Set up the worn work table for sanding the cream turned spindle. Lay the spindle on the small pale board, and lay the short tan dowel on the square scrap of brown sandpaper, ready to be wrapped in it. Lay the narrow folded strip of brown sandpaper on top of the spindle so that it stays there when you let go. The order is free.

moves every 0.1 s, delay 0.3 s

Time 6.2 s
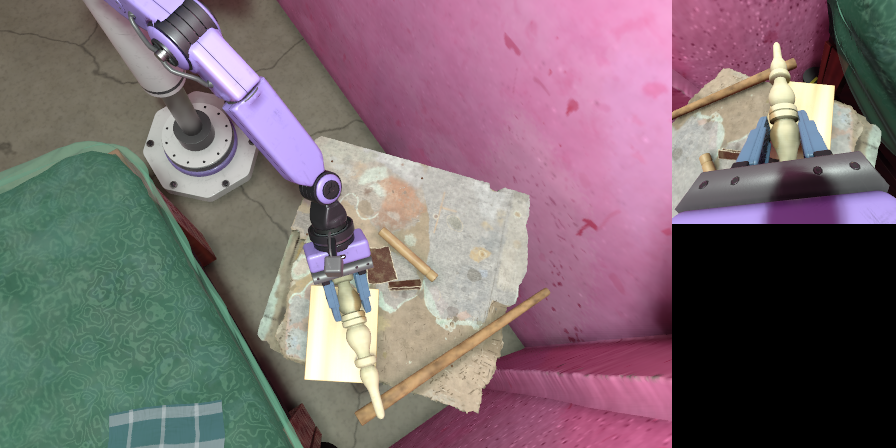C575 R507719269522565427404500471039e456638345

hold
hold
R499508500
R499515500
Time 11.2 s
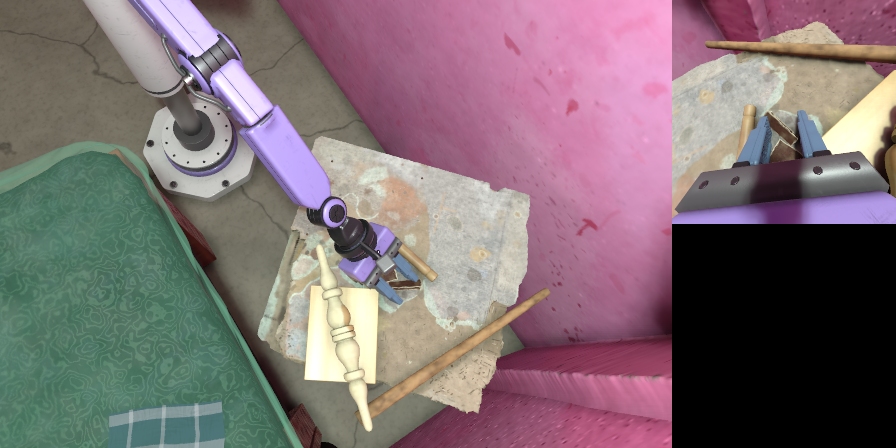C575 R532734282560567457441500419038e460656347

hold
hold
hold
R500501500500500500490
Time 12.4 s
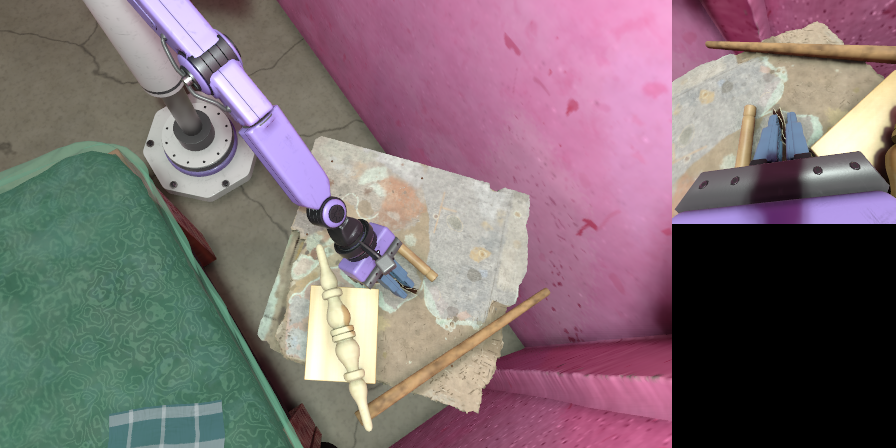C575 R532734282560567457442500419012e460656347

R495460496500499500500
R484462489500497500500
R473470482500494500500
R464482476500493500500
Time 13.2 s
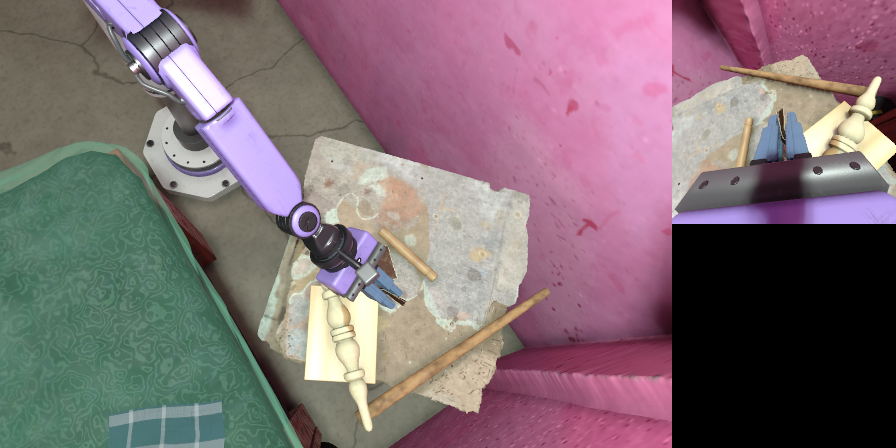C575 R522713274563567461448500415012e449635337

R483506487
R492504494500498500500
hold
hold
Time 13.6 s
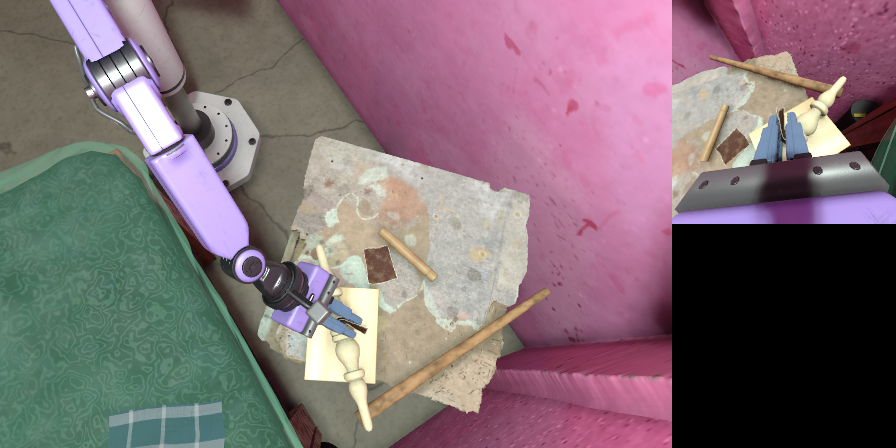C575 R507713263567567468457500410012e439638330

hold
hold
R502506499500501500500
R503512498500502500500
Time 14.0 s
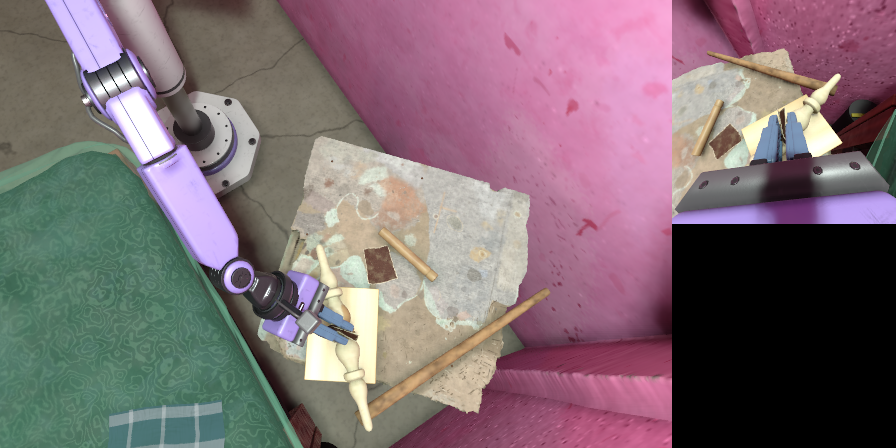C575 R505714262568567469459500409012e438640329

R503512499
R501508499
R500504500
R500502500
hold
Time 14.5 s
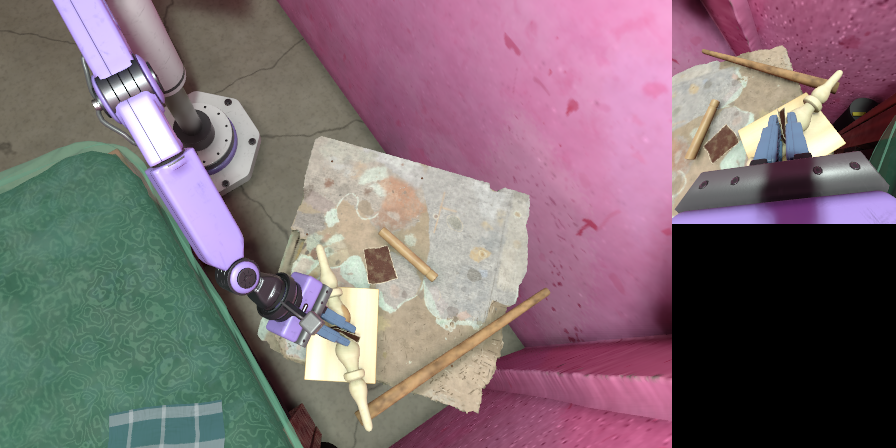C575 R506718262567567468457500410012e439645330

hold
R500500500500500500522
hold
hold
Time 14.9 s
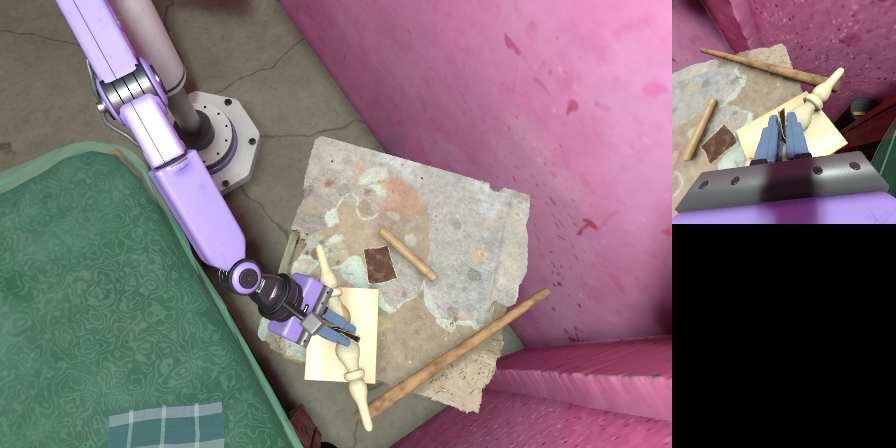C575 R506719261567567468457500410012e439647330

hold
hold
hold
hold
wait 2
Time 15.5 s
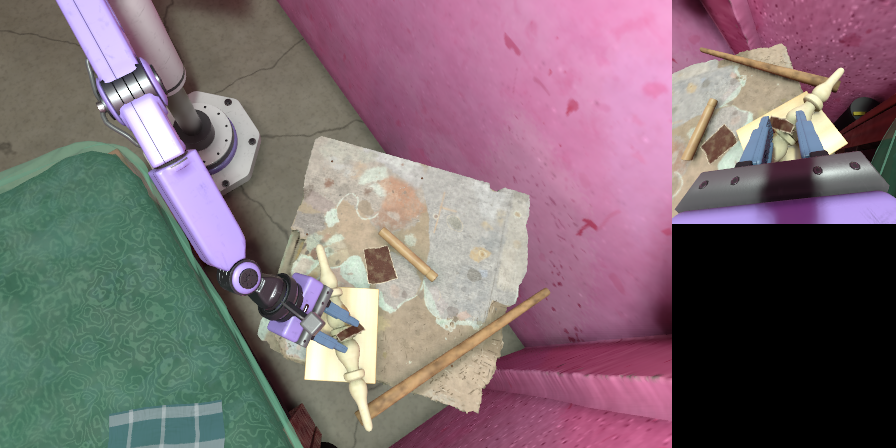C575 R506719261567567468457500410034e439647330

hold
hold
hold
hold
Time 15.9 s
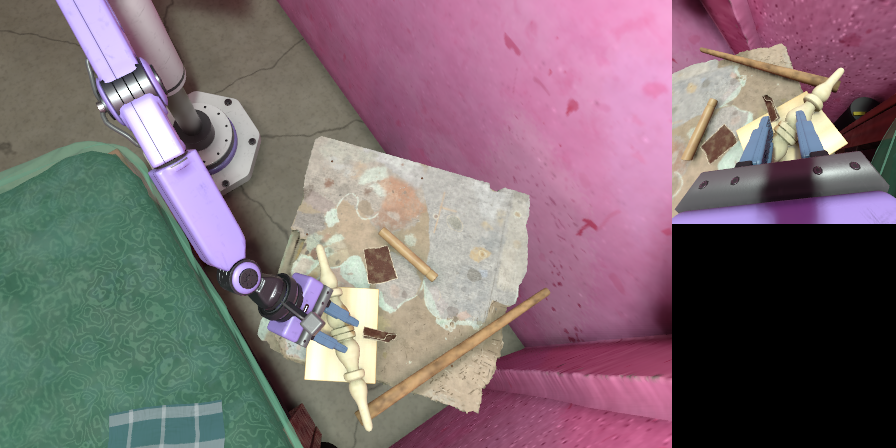C575 R506719261567567468457500410034e439647330

hold
R500494500502502500522
R499489500503505501500
R499490502503510502500
R499494503504514503500
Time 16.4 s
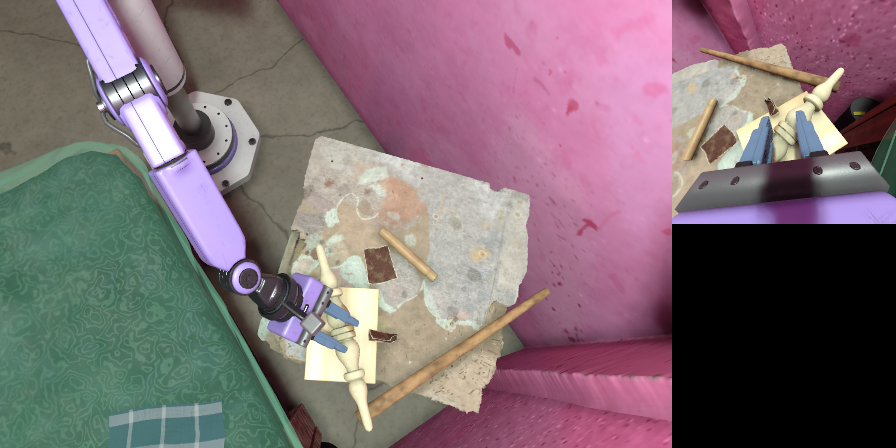C575 R506719261567567468457500410034e439647330

R499497504504516503500
R498498504502517503500
R498499505501517502500
R498499505500518502500
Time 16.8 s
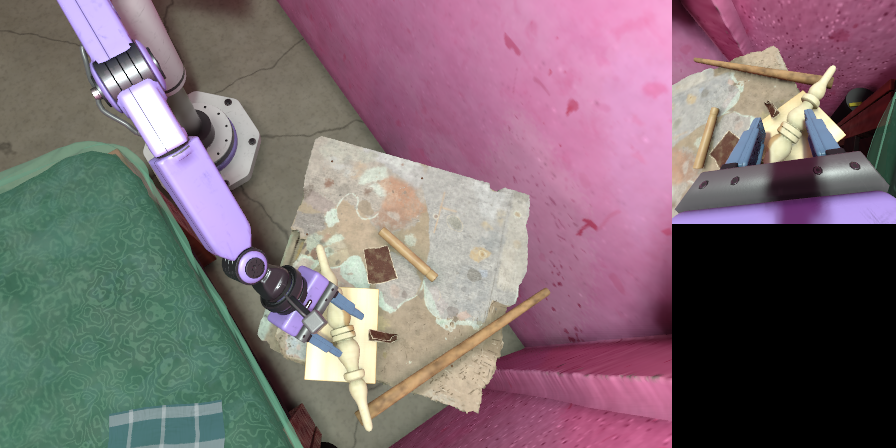C575 R506715262560570463445503417056e442637330

R497500504499518501500
R499500506498517500500
R496500504497517500500
R498500506495516499500
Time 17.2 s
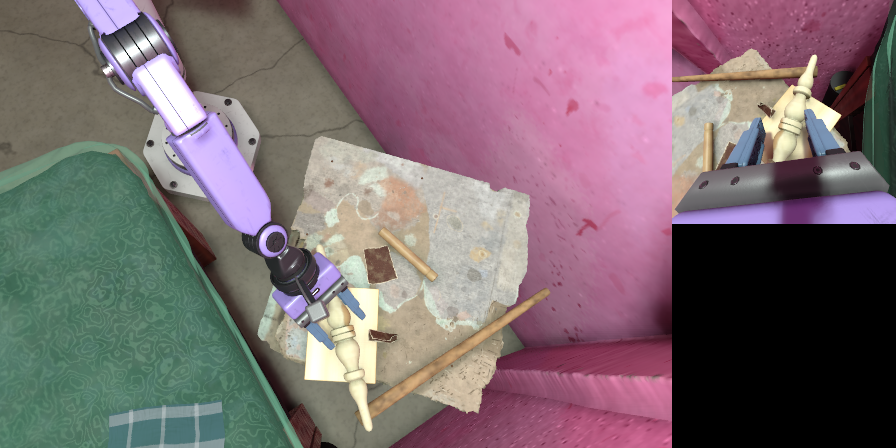C575 R505715264546573450425502434056e448629334

R497500506494516499500
R497500505495515498500
R499501504496511498500
R498502502496507499500
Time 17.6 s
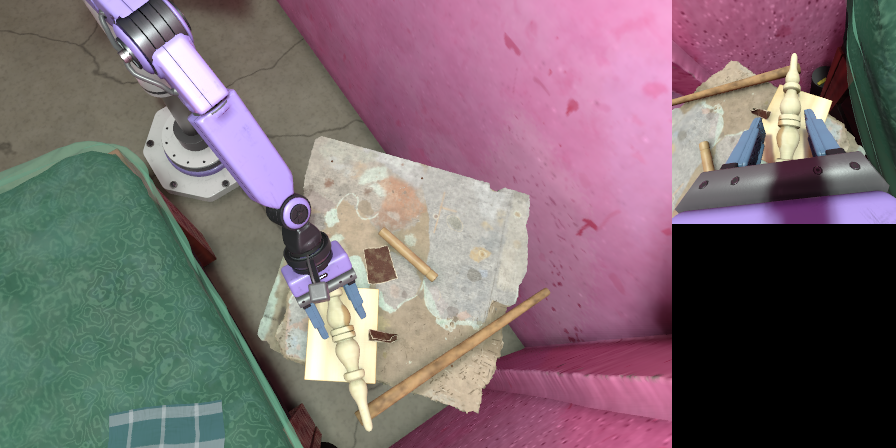C575 R504715266532570436410500456056e451630339

R500502502498504500500
hold
hold
hold
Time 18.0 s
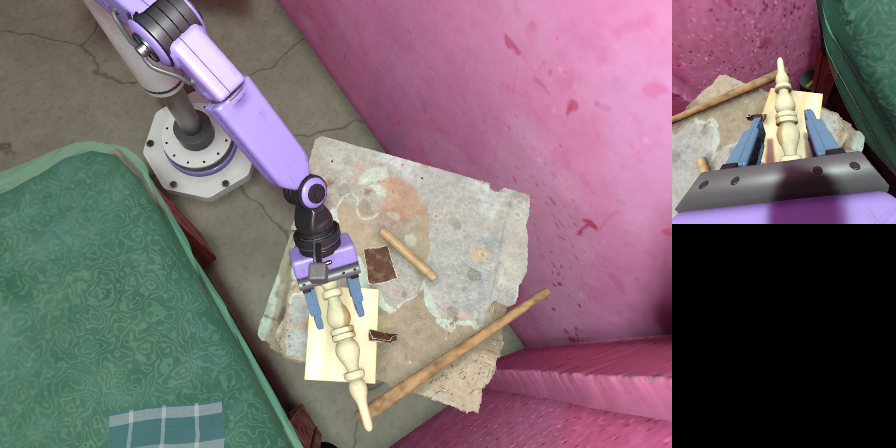C575 R503715268521564427404500472056e453633343

R501507496
R502515492
R502521492
R502522494
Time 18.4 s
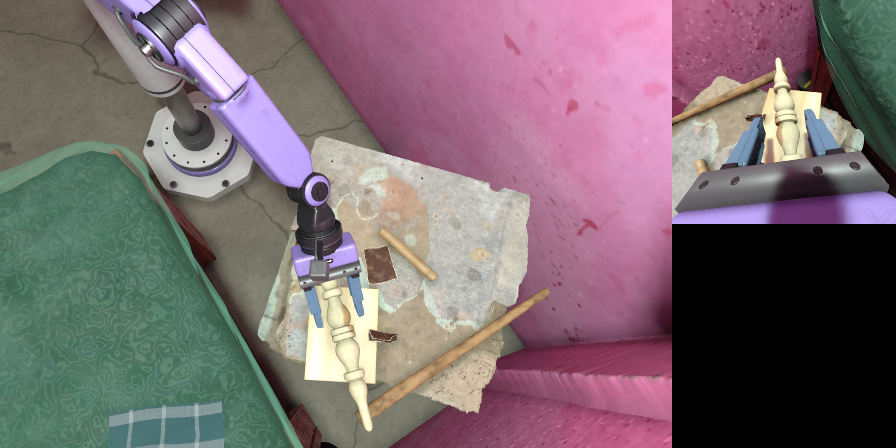C575 R503715268520564426404500473056e454633343

R501518497
R500513499
R500507500
hold
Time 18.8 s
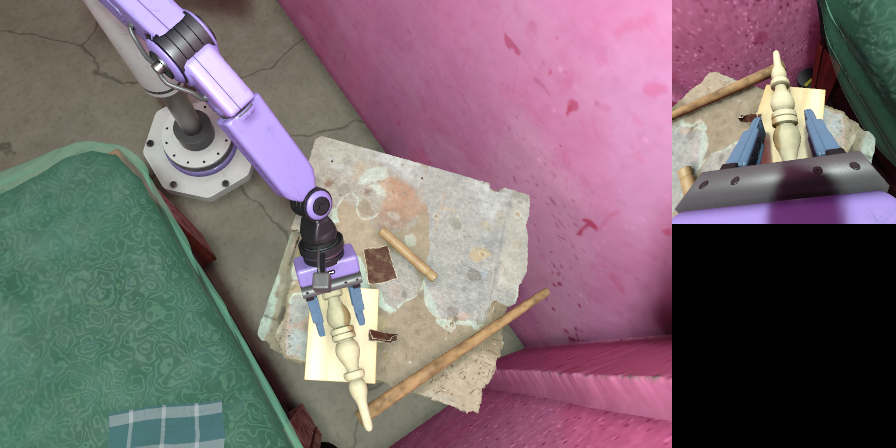C575 R504724265520564426404500473056e455643342

hold
hold
R500500500500500500460
R500500500500500500460
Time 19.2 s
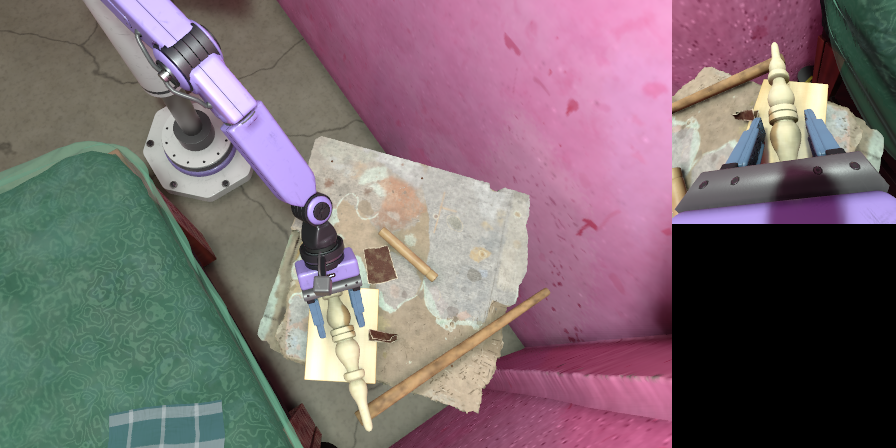C575 R504727265520564426404500473056e456647343

R500500500500500500460
R500500500500500500460
hold
hold
hold
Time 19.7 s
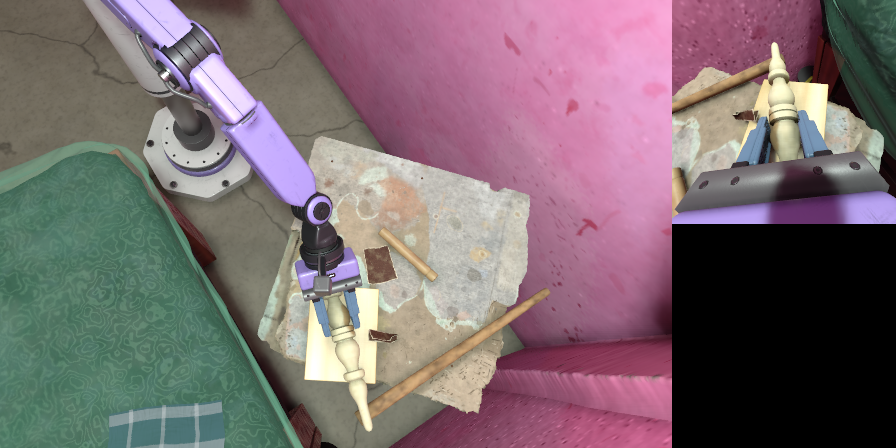C575 R504727265520564426404500473039e456646343

hold
R499491499501499501500
R499482499503496502500
R498483497505491502500
R496489495506487503500
R494493494505484503500
R496496496504482501500
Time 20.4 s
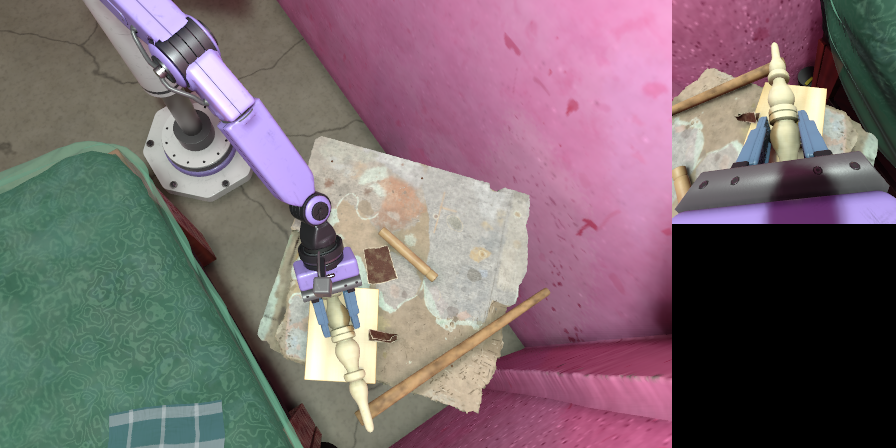C575 R504723265521566428404499471039e455641341

R494498495503482500500
R494500495502482499500
R494501496500482497500
R494502496498482496500
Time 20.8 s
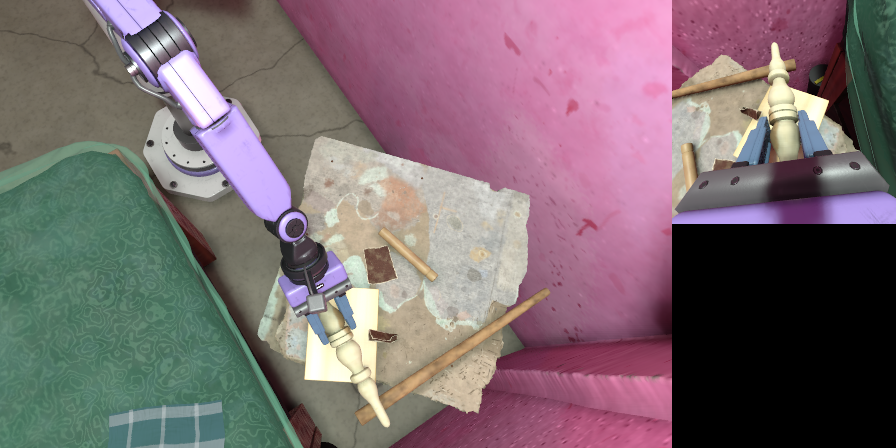C575 R502720263534572440414499449039e450634336

R495503496497483496500
R495504497496485495500
R496506497495489495500
R497506498496493497500
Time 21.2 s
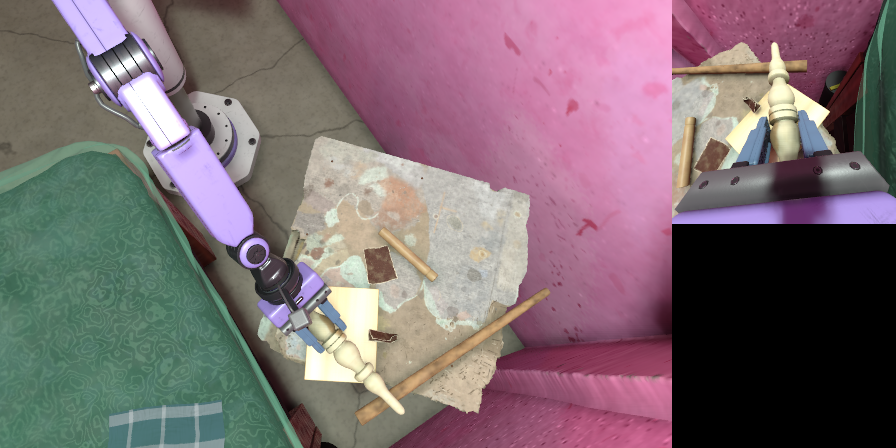C575 R499720261552571452431501427039e440637331

R499503500498496498500
hold
hold
hold
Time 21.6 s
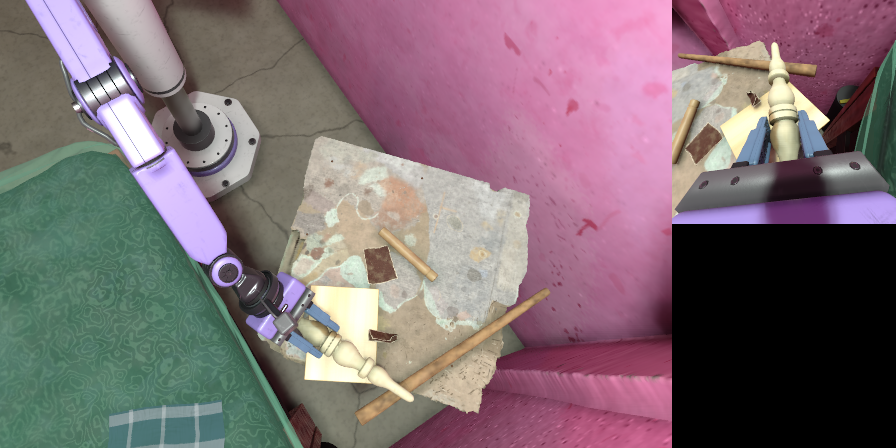C575 R497723260564565459445500416039e432647330

R500505500
R500510500
R500510500
R500507500
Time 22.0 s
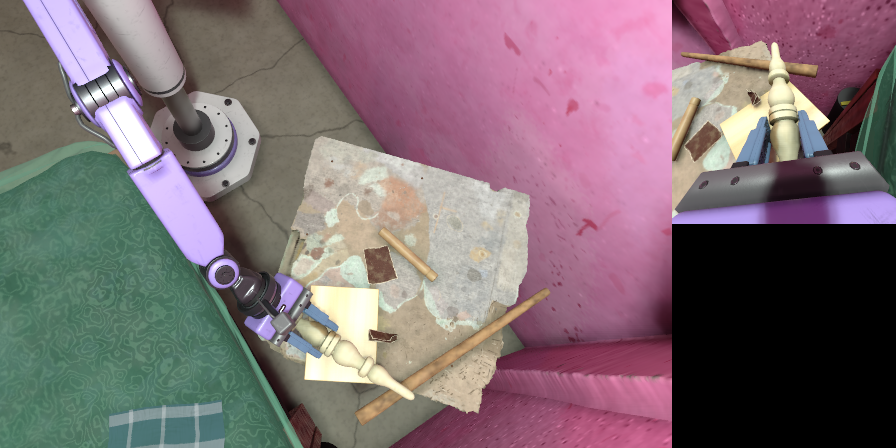C575 R497723260565564459446500416039e431648331

hold
hold
R500500500
hold
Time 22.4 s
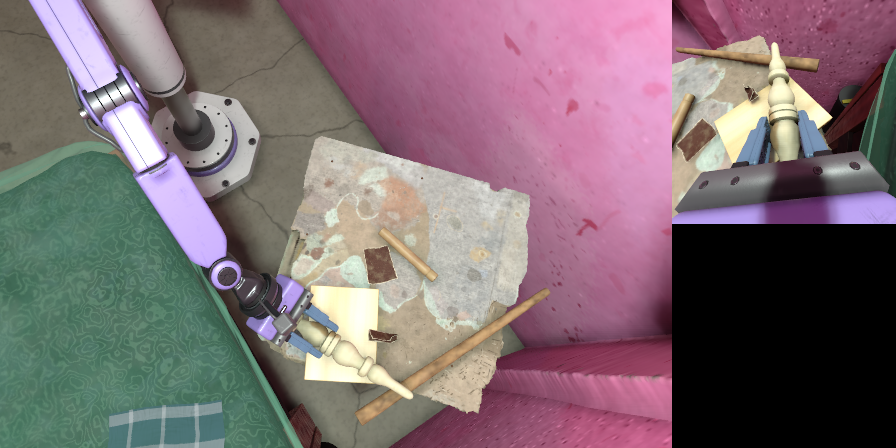C575 R497727260565564459446500416039e432652331

R500500500500500500514
hold
hold
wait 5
R500490500
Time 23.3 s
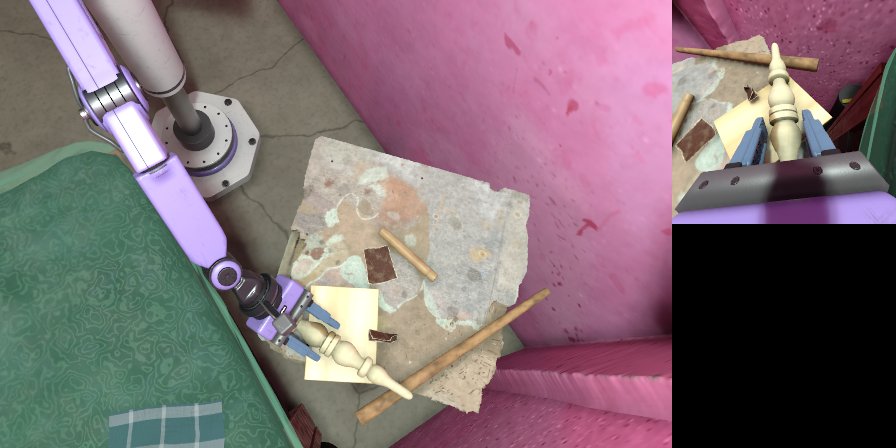C575 R497727260565564459446500416053e432652331

R502479500
R512471502499504499500
R525470505498509498500
R536483508498512498500
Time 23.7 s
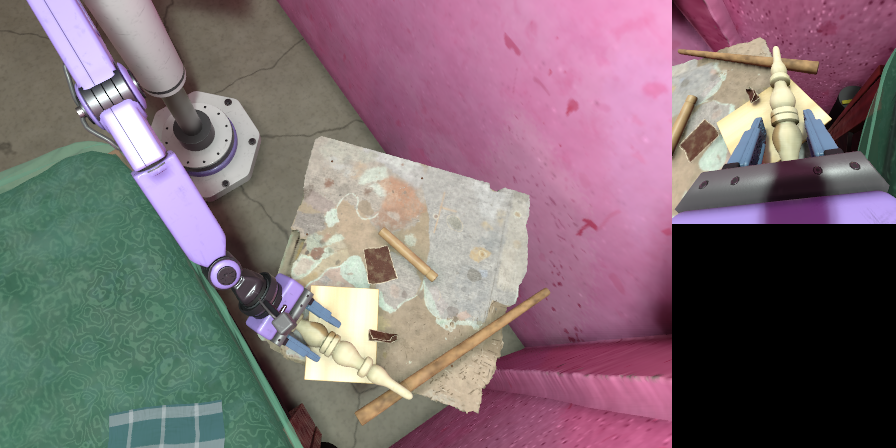C575 R497724260565564459446500416053e431650331

R539499508498513497500
R533508508498511497500
R519511504498508498500
R509508502
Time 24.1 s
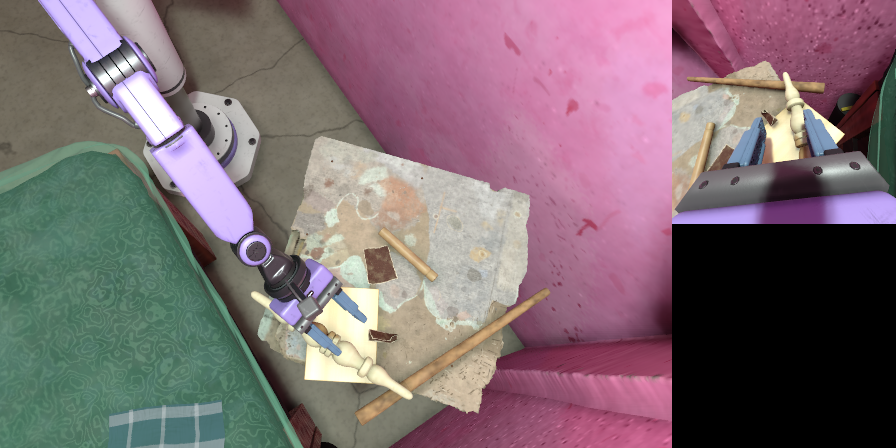C575 R509715262560561449435500424053e437642334

R503503501
R500500499
R501500500500500500500
hold
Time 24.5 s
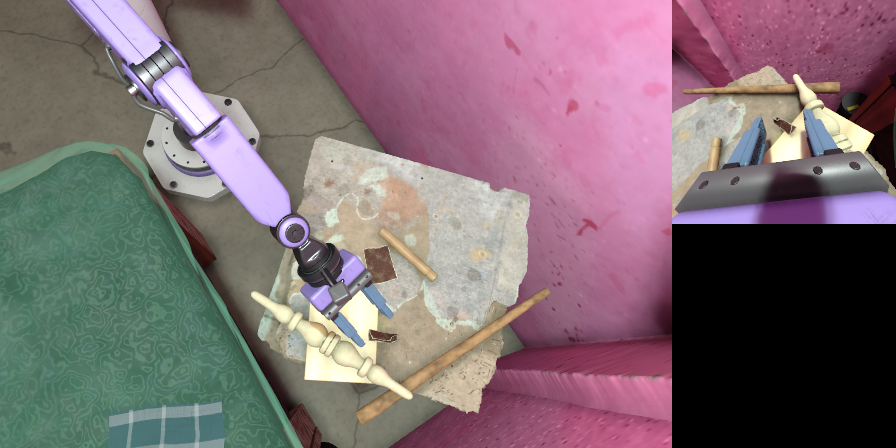C575 R517718264556559442428500430053e445651340

R500500500500500500479
hold
hold
hold
hold
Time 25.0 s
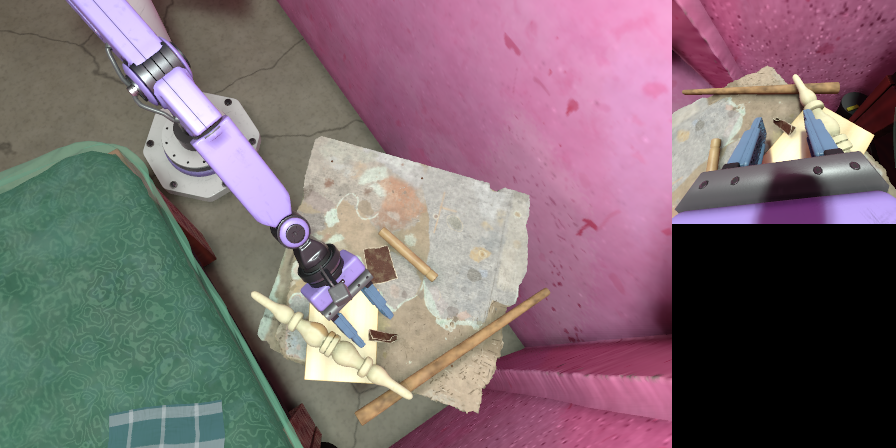C575 R517718264556559442428500431053e445651340

hold
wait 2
R501505497499501499500
R502511495497502497500
R502514495496502497500
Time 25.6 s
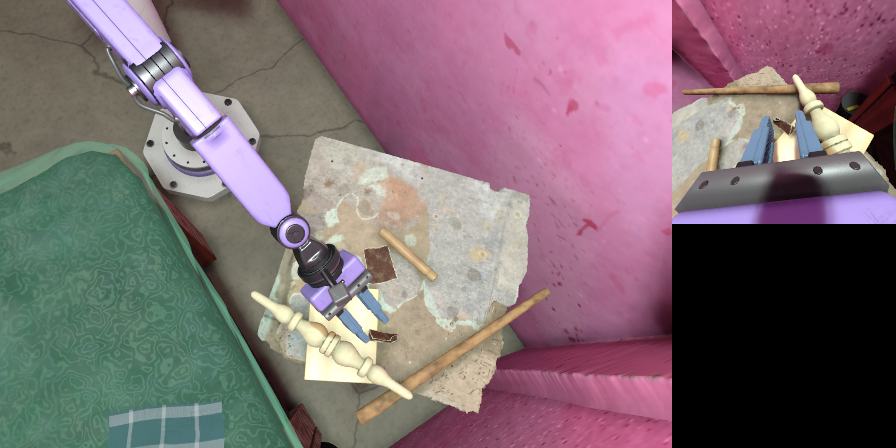C575 R517718264556559442428500430032e445651340

R501514495497502498500
R501513497
R500511499499501499500
R500509500
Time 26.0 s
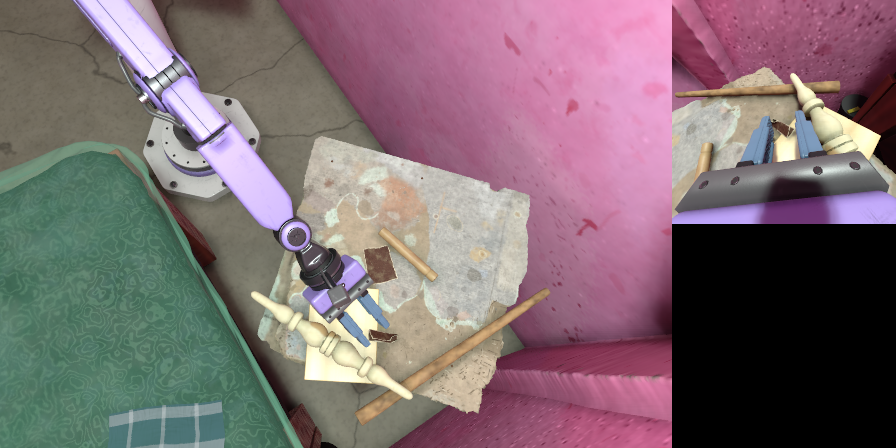C575 R518723262557554438426500432032e445660342

R500508500
R500506500
R500505500
R500503500
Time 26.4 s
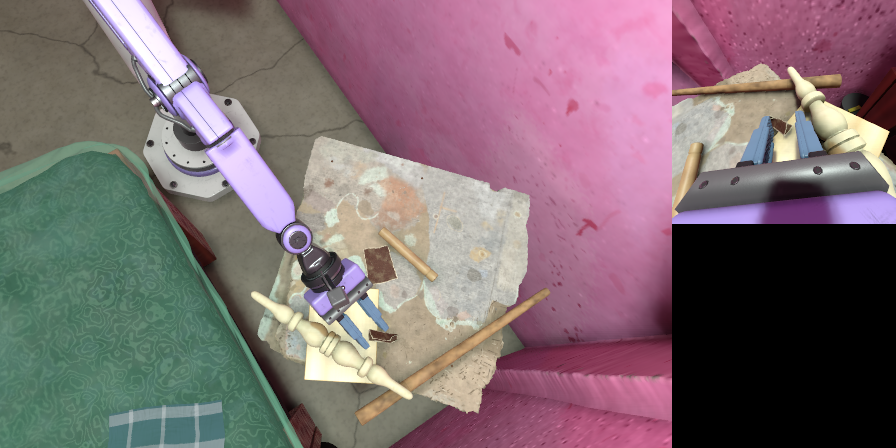C575 R518727261557553437426500433032e447667344

hold
hold
hold
R500500500500500500481
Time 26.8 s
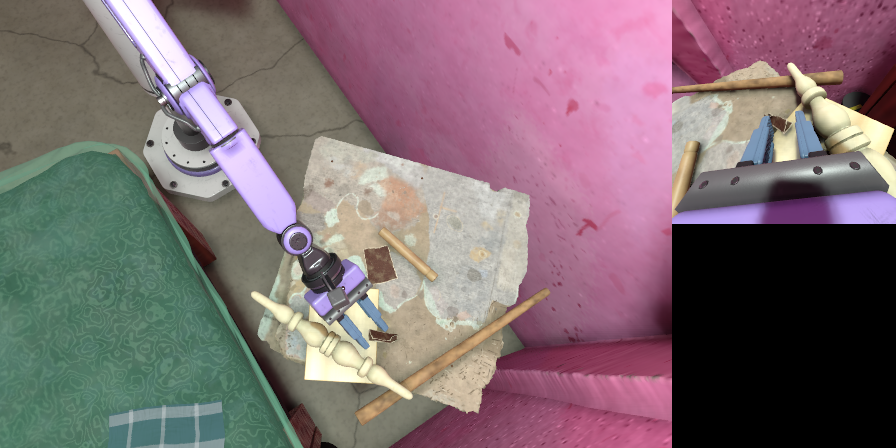C575 R518729262557553437426500433032e449669345

hold
hold
hold
hold
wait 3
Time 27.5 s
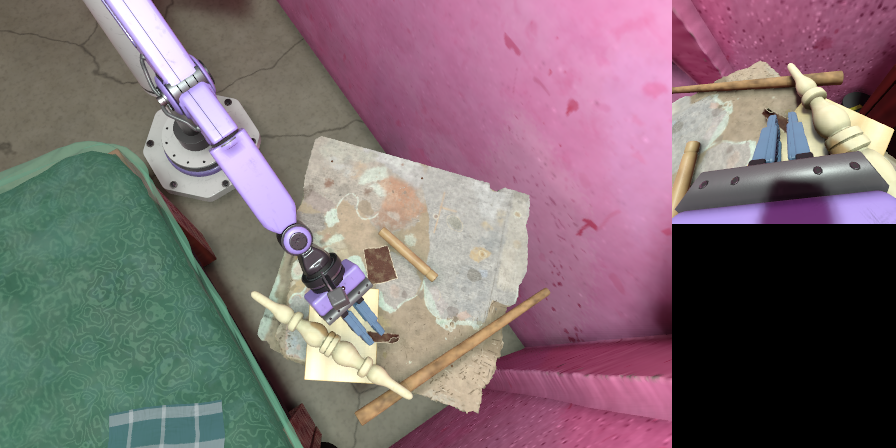C575 R518729262557553437426500433014e449669345

R499500500500501500500
R499500501501503500500
R499499501501505501500
R498499502501507501500
R497499504501509501500
R496499506502510501500e503489502
